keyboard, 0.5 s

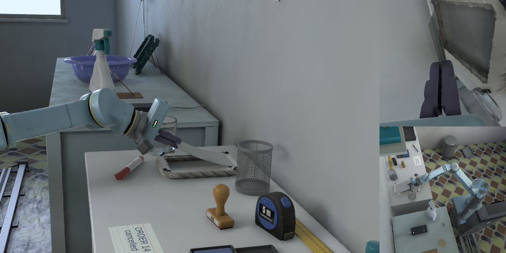R -26 338 1089, 87 44 21, -43 90 -10, 1. Base. Camera 1207, 1 26 96, 100 -3 0

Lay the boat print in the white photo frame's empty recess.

> a3 f12 s1 k1 j1 x1
